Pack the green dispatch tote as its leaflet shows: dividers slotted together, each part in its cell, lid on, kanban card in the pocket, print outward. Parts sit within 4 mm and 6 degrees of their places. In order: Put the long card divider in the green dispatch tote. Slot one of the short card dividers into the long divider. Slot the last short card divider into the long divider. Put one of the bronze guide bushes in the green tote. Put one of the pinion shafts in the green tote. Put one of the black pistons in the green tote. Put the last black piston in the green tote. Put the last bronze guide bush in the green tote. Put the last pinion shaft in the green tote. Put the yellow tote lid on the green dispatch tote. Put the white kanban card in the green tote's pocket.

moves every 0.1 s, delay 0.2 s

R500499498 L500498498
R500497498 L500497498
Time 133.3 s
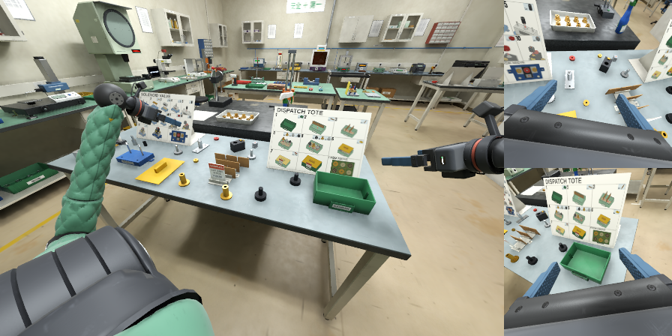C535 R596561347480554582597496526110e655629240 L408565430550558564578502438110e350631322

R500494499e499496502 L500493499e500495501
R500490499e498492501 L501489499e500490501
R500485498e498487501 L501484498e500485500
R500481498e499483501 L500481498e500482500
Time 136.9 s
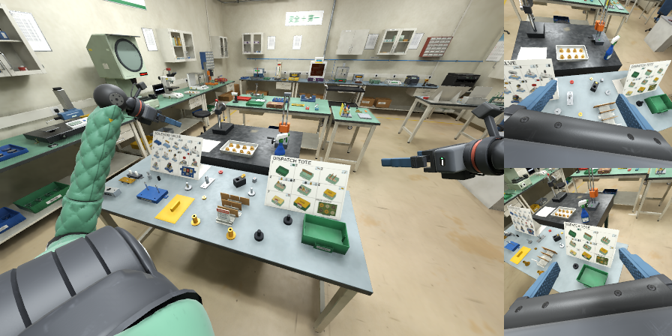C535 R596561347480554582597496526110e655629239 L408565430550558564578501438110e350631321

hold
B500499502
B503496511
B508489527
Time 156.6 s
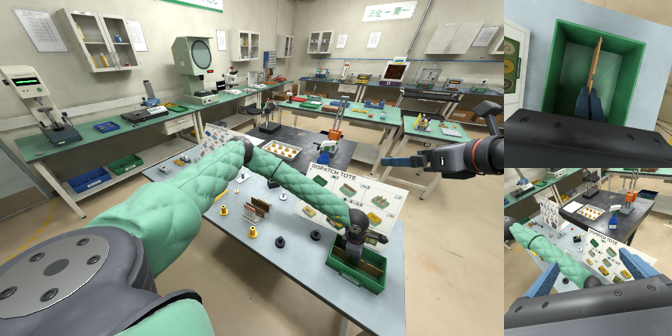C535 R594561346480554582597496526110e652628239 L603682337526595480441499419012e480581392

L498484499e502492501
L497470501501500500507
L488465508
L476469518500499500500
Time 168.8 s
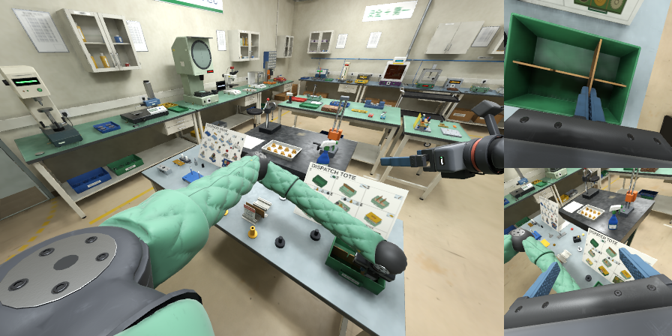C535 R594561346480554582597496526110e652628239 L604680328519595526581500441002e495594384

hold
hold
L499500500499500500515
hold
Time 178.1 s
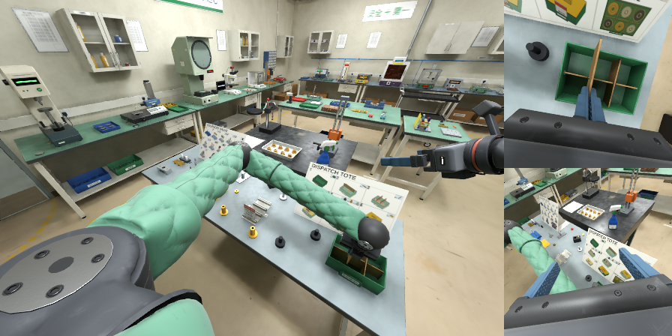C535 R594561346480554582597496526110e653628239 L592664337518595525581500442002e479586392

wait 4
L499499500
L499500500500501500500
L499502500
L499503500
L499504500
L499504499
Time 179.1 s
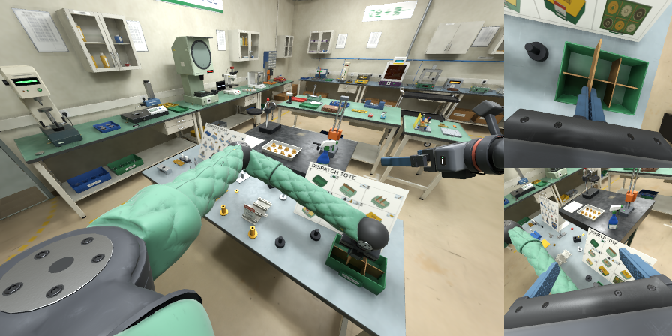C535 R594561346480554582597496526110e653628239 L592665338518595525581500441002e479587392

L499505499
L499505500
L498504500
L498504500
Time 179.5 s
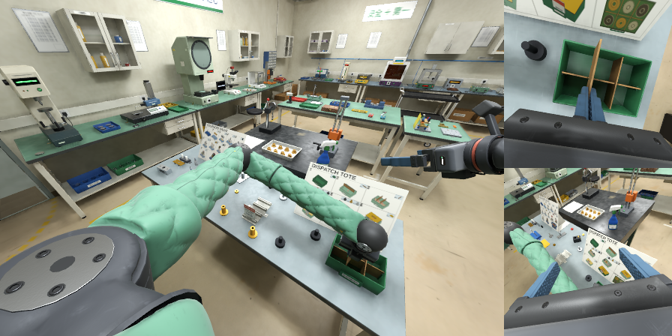C535 R594561346480554582597496526110e653628239 L592668338518595525581500441002e479588391

L498504499
L499504499
L499504499e502502499
L499505500e502502499
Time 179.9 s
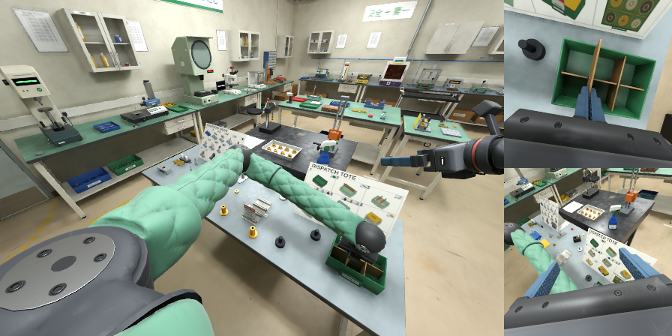C535 R594561346480554582597496526110e653628239 L592670338518595525581500441002e479589391

L499504500
L499504499
L499504499
L498504500
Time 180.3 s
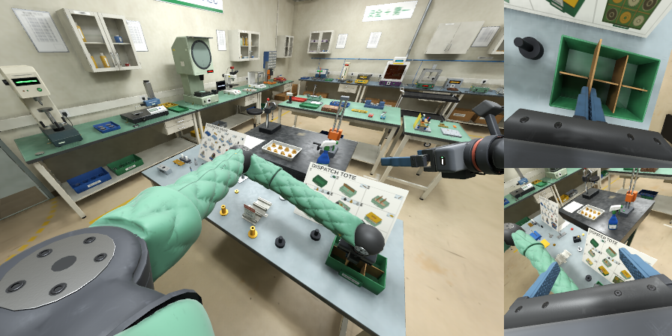C535 R594561346480554582597496526110e653628239 L592673338518595525581500441002e480590391

L498504500
L499504500
L499505500
L499505500
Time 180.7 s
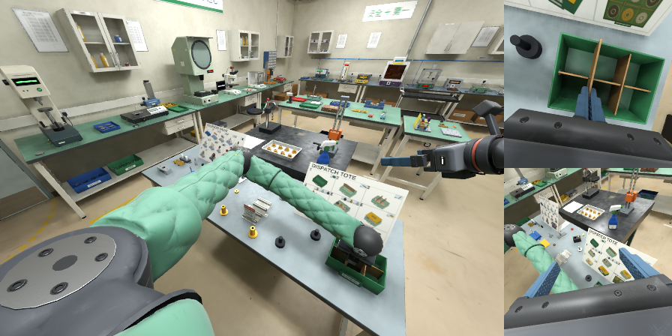C535 R594561346480554582597496526110e653628239 L592675338519595525581500441002e480592390

L498504499
L499504499
L499504500
L499504500
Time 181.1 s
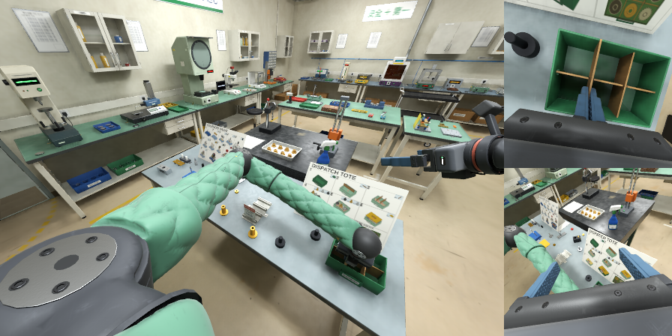C535 R594561346480554582597496526110e653628239 L592678337518595525581500441002e480593390

L498504500
L498504499
L499505499
L499505499
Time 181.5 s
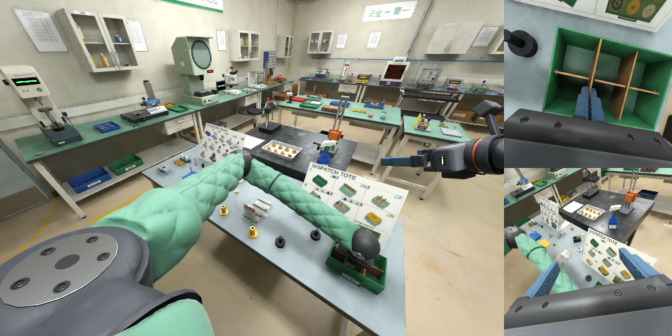C535 R594561346480554582597496526110e653628239 L592680338518595525581500441002e480594390

hold
hold
L499499500499500500515
hold
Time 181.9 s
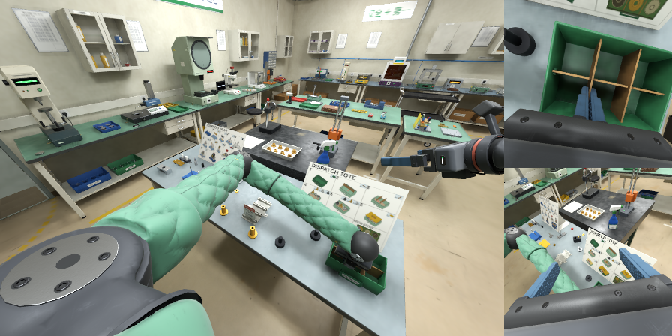C535 R594561346480554582597496526110e653628239 L592681337519595525581500441002e480596389

hold
hold
L498498500
L498486500e502491502
L498470500500500500531
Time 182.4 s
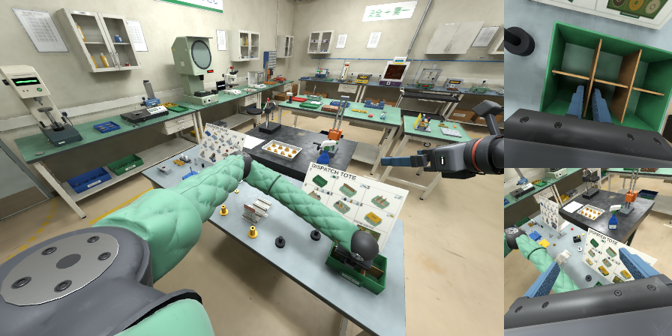C535 R594561346480554582597496526110e653628239 L592682337518595524581499441017e479596389

L487464504500499500500
L471470509
L457481514500498500500e460488511
L451492516500498500500e453491510
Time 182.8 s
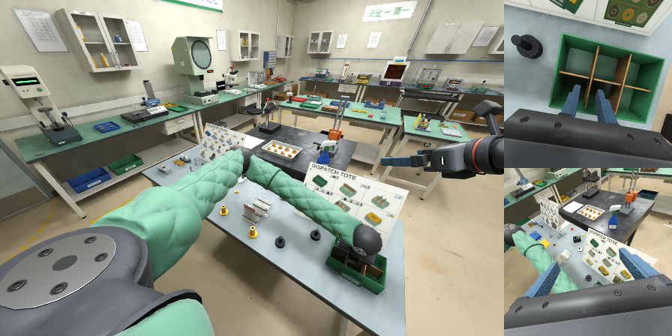C535 R594561346480554582597496526110e652628239 L590672338518595525581500441040e477590391

L447498518500497500500e448494508
L448500517e447496505
L448500517500498501500e447495503
L446499517500497501500e444493501
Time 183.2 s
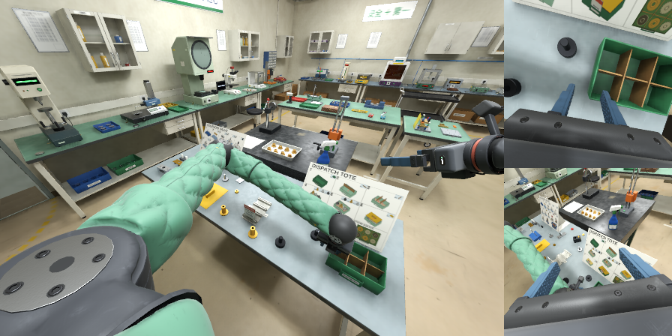C535 R594561346480554582597496526110e653628239 L571668345518595525583499444048e458586396

L447499517500497501500e443493499
L448499517500498500500e443491496
L447500517500498500500
L447499518500497501500
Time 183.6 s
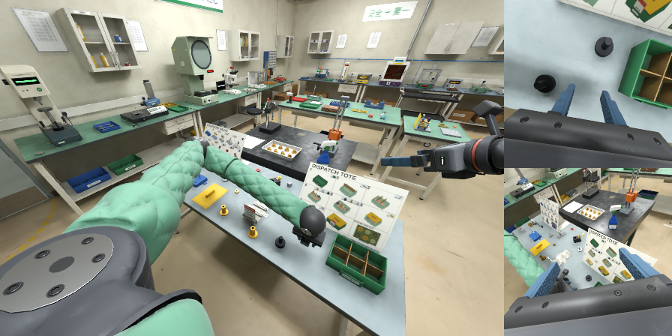C535 R594561346480554582597496526110e653628239 L547668353516595526585500447048e428582395

L447499517499497501500e442490487
L448499517e443488484
L448499518500498500500e443487481
L448499517500497500500
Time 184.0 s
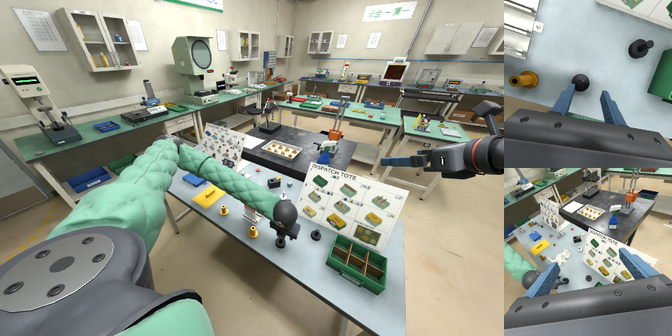C535 R595561346480554582597496526110e653628239 L525668360515595525587499450048e402577389

L450498516500497500500
L453499514500498501500
L462499512500498501500
L474499509
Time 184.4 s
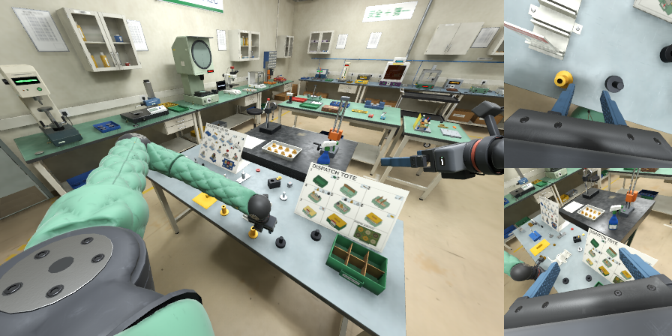C535 R595561346480554582597496526110e654628239 L504668368515596526588499453048e378573378

L486498505
L495498501
hold
hold
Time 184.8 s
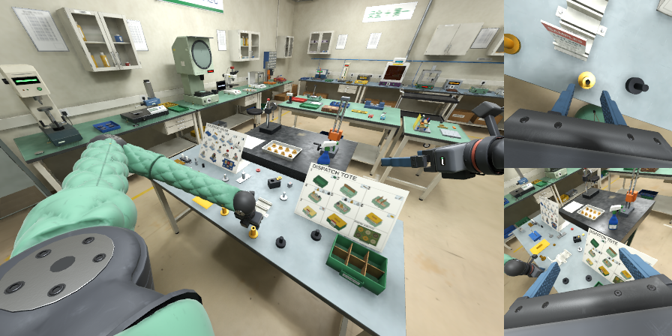C535 R595561346480554582597496526110e654629239 L494668372514596526589500454048e370572374

hold
hold
hold
L501499498e506497505
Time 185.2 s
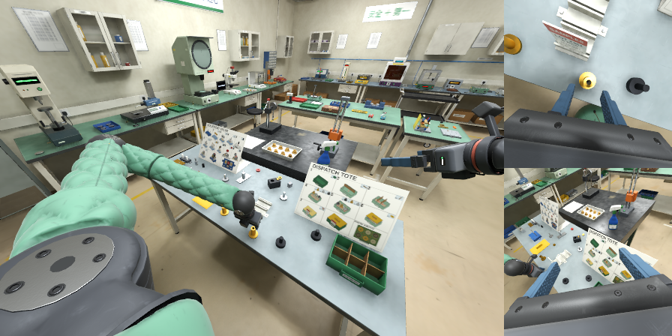C535 R595561346480554582597496526110e654628239 L494668371514596526589500454048e370572373

Le506497505
L501498498
L500498498
hold
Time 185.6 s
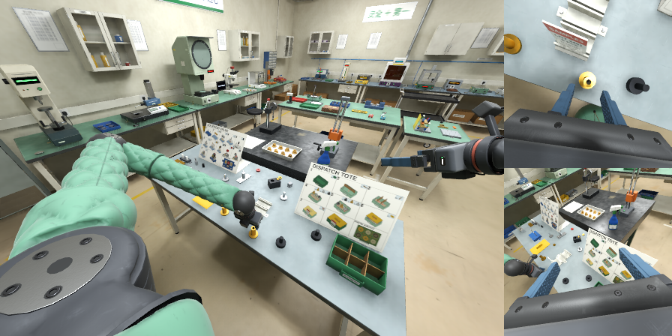C535 R595561346480554582597496526110e654628239 L494668371514596526589500454048e371571374

L501503500
L503513503
L504521505
L504523505
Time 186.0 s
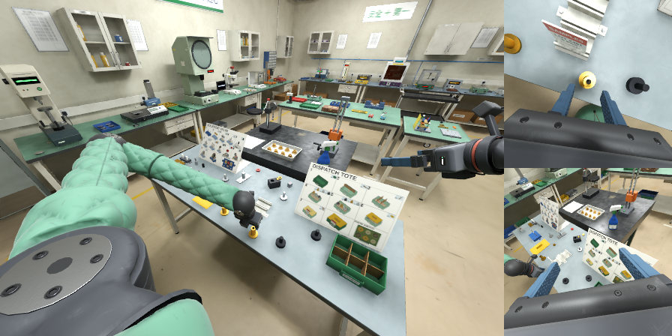C535 R595561346480554582597496526110e654628239 L495670372514596526589500454048e372572375

L503519504
L502515502
L501509501
L501503500
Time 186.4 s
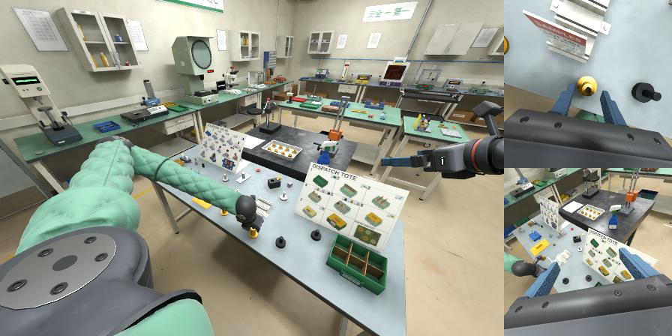C535 R595561346480554582597496526110e654628239 L496678374513596526589500454048e374575376

L500500499
hold
L500499499501500500460
L500498499501500500460
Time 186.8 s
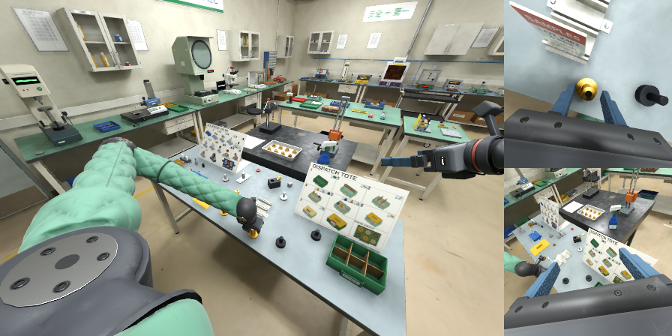C535 R595561346480554582597496526110e654628239 L496681375514596526589500454048e375576377

L500498498500500500460
L500498499500500500464
L500499499
hold
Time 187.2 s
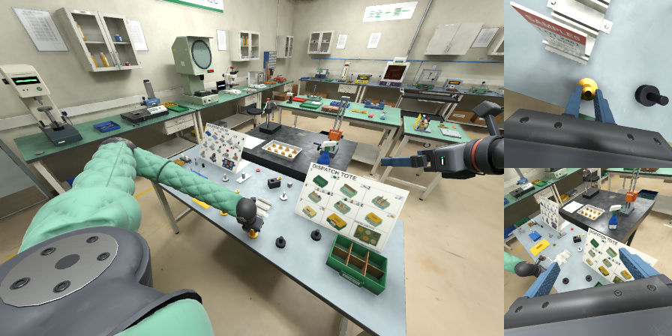C535 R595561346480554582597496526110e654628239 L496681375514595526589500454023e375576377

L501493498
L501477498e500491501
L505462498e498487501
L514452496e505484506
L525454493500501500500
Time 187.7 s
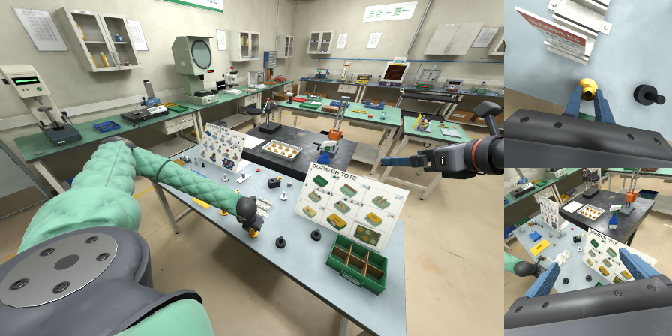C535 R595561346480554582597496526110e654628239 L496675374514595526589500454023e374573376

L539466491500503500500
L550479489500504500500
L556490487500504500500e562506529
L554496487500503500500e562506526
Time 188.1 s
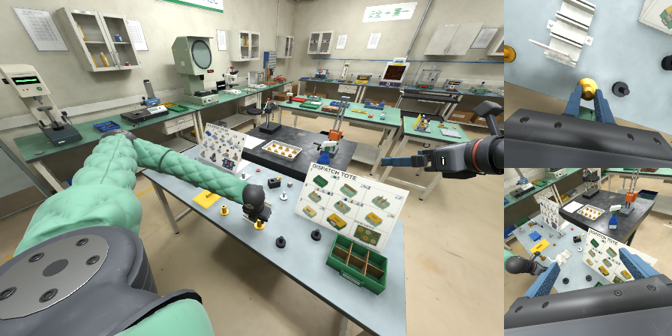C535 R595561346480554582597496526110e654628239 L509660372515596526588500452023e387570384

L555498486501503500500e565506524
L553498486501504500500e563507519
L555497486500504499500e564507515
L555497487500504499500e561506512
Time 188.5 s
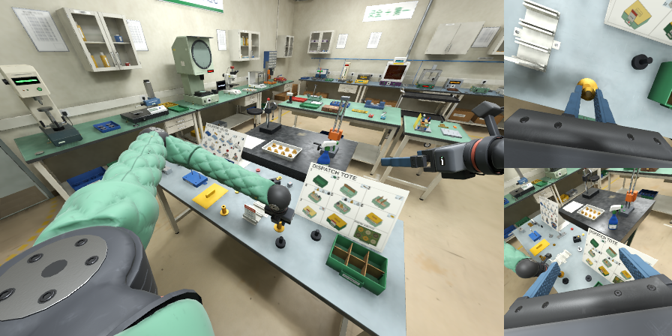C535 R595561346480554582597496526110e653628239 L531659367515596525585500448023e411572393

L555498487500504500500e562507509
L555497486500503500500e562507506
L555498486500503500500e561507503
L554498486500504499500e559505500
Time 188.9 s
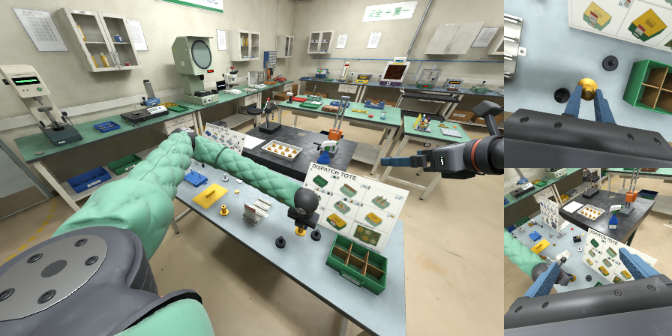C535 R594561346480554582597496526110e653628239 L551659363517596524582500443023e430574397

L553497487501504499500
L554497487501504499500
L551498488500503500500e554506493
L544501489500503500500e547506492
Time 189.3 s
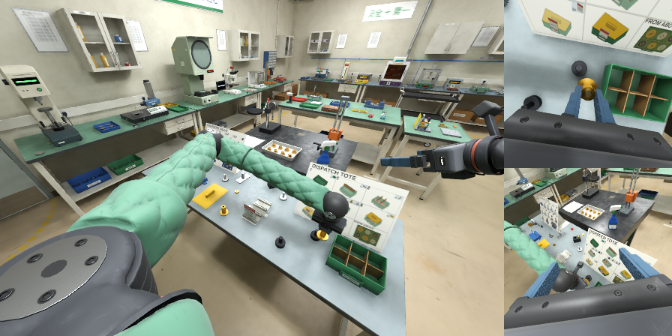C535 R594561346480554582597496526110e653628239 L577659357518596524579500439023e460577397

L530506492e532509493
L516509495500501499500e518510495
hold
L499500500
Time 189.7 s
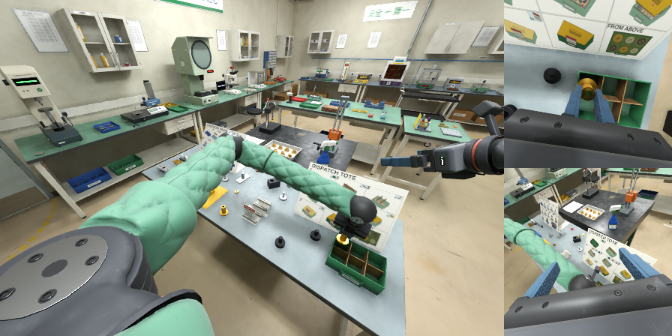C535 R594561346480554582597496526110e652628239 L592660354518596523577501436023e472578395

hold
hold
hold
hold
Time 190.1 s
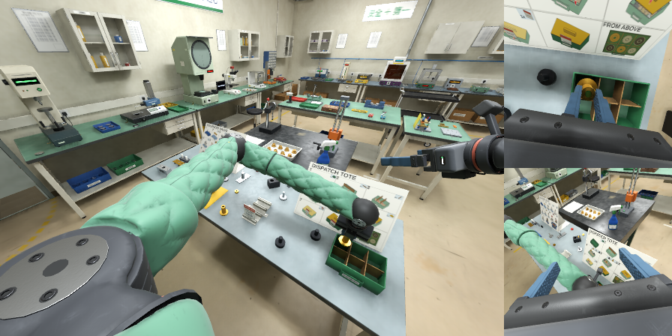C535 R594561346480554582597496526110e653628239 L594662353519596523577500436023e474579394

L498499501
hold
hold
hold
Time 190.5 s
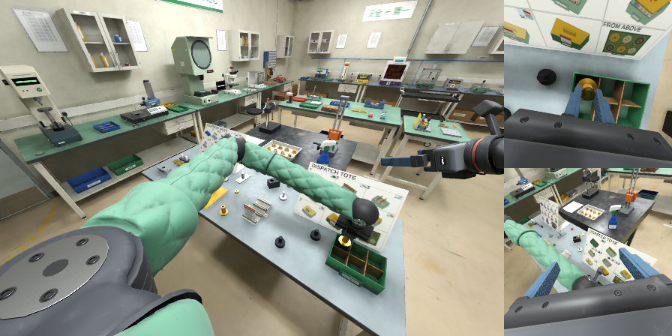C535 R594561346480554582597496526110e653628239 L594662354519596523577500436023e473579394

hold
L498507499
L498516499
L498525499
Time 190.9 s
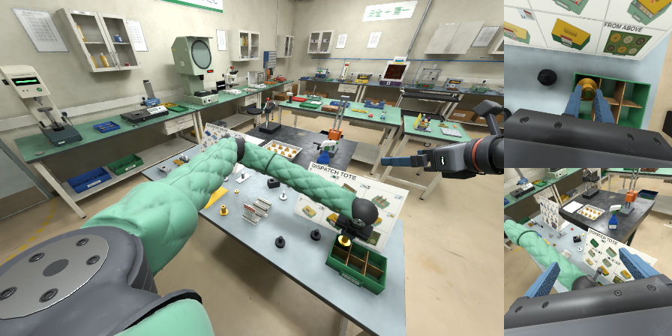C535 R594561346480554582597496526110e653628239 L594662354519596523577500436023e473579394

L499526499
L498525499e504515496
L499519500e503511497
L499514499e503510497
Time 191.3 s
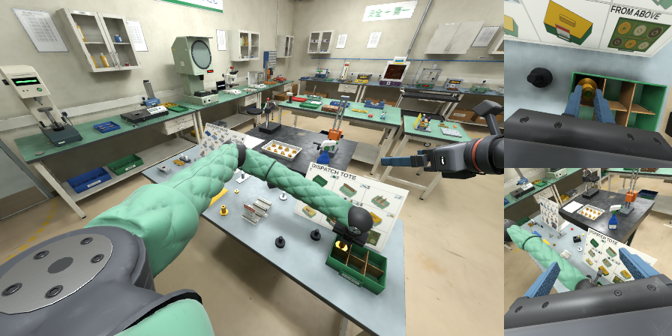C535 R594561346480554582597496526110e653628239 L594674353519596522577500436023e474585393

L498512498500500500510e503509497
L499505499500500500506
hold
L499499500
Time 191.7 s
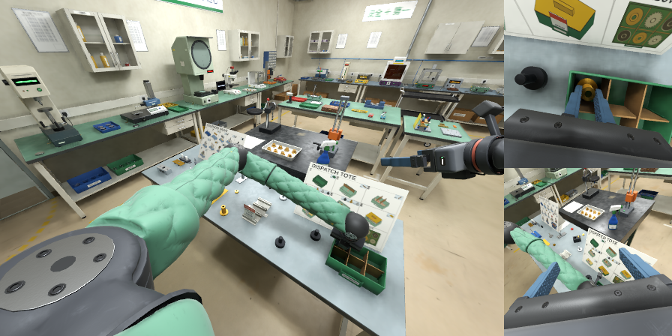C535 R594561346480554582597496526110e653628239 L594680353519596523577500436034e475589392

hold
hold
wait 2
L499481500
L497465502500500499509
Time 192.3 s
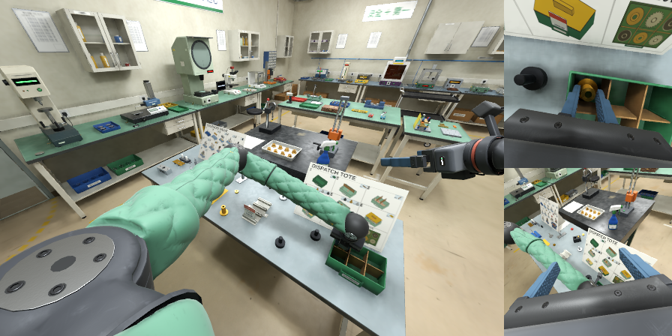C535 R594561346480554582597496526110e653628239 L594680354519596522577500436029e475589392

L490459514
L480466527501499500500e475478509
L472472539501498500500e466479509
L468481543500497500500e459485508
